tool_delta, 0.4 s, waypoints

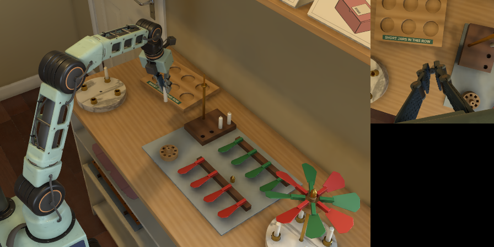R -88 998 1319, 14 96 26, 90 -1 -45, 12. Base. Camera 2019, -1 67 75, 100 2 0

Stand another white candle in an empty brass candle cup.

R513351518500500500488 B500500500
